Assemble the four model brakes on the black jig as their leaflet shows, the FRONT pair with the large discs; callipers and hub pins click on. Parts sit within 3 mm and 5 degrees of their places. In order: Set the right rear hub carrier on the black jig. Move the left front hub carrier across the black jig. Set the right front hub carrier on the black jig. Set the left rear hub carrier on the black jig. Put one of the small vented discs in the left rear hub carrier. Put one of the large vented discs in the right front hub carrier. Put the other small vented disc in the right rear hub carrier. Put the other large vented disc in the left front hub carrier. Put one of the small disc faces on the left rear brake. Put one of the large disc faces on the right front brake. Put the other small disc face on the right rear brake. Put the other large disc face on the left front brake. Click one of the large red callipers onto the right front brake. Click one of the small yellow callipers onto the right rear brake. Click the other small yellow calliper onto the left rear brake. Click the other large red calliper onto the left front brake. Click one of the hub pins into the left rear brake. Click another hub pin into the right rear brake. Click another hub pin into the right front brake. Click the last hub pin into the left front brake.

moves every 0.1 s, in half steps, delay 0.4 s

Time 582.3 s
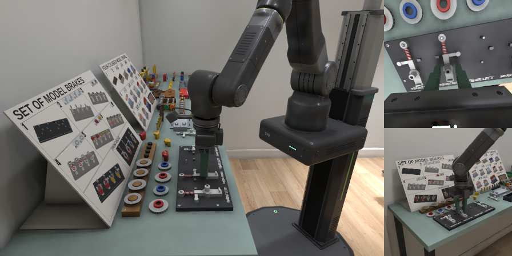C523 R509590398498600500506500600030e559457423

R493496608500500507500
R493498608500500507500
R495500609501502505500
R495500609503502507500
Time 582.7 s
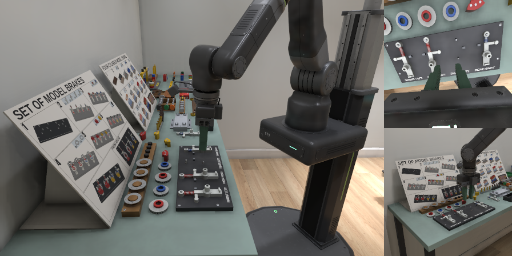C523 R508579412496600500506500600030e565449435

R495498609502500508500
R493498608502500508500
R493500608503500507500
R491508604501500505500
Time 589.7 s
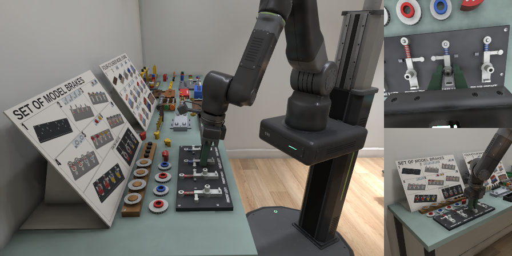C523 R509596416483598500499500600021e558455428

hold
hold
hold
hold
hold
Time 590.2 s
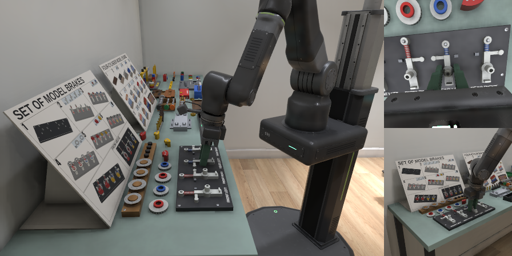C523 R509596416483599499499500600033e557455429

hold
R502498504
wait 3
R504476500
R503454499500498500500
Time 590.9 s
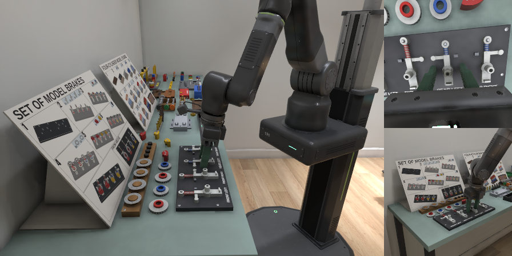C523 R509596417483599499499500600048e557455429

R484446500502486497500
R458452500502474492500
R433470499501464487500
R418486497502458485500
R410494497504456486500
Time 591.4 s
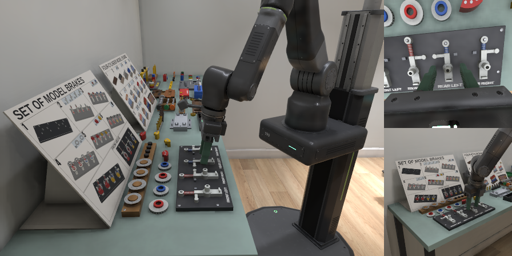C523 R509591416483599499498500600048e561452431

R417498499504458489500
R439510501505468491500
R462520501503480495500
R484514500501490498500
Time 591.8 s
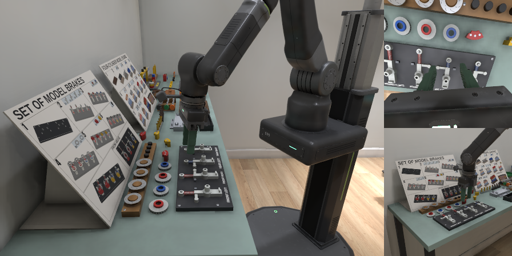C523 R496584416492600498472500596048e555454435

hold
hold
R502518501
R499538502
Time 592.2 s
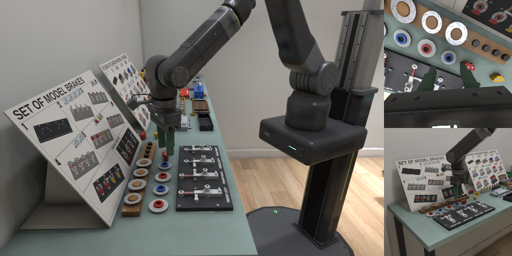C523 R481586415500600500450500586048e544462434

R499542502
R502538501
R502532501
R502526501
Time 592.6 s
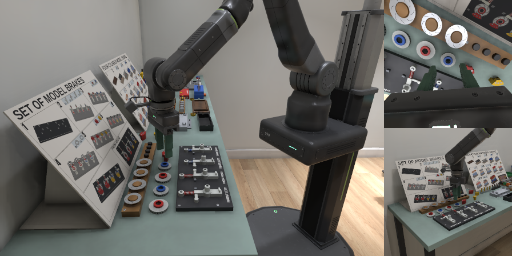C523 R481588415500600500448500586048e543463433

R502514501
hold
hold
hold
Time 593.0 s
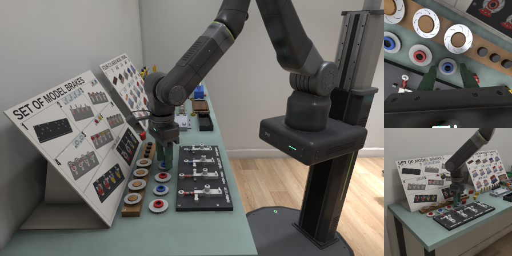C523 R480597415500600500449500586048e539468431

R500498500500500500460
R500498500500500500460
R502500501500500500460
hold
R502500501500500500490
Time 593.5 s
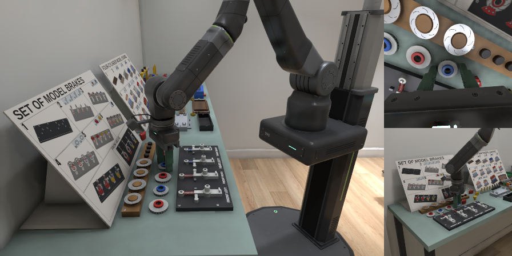C523 R480599415500600500449500586048e538469430

R502500501500500500490
R502496501500500500490
R502478501
R504458500
R519440500501500498500
R538436502504500493500
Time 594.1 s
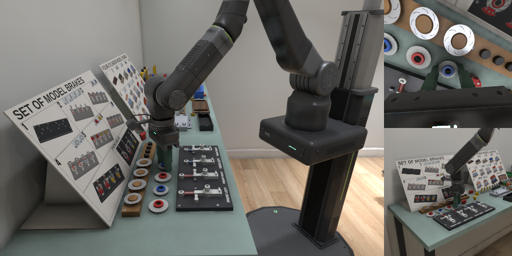C523 R480599415500600500449500586039e538469430

R564452502506500490500
R583474501508500486500
R592490502510500483500
R591500501510500483500
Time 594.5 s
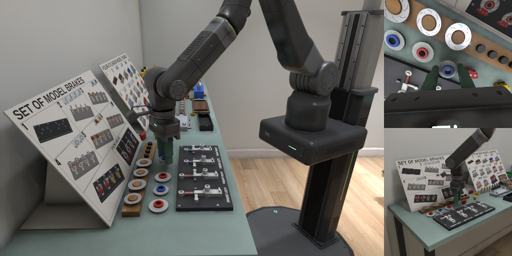C523 R482591415501600500449500586039e542464432

R569516502507500488500
R540526503502500492500
R517520503
R505504503500500500500
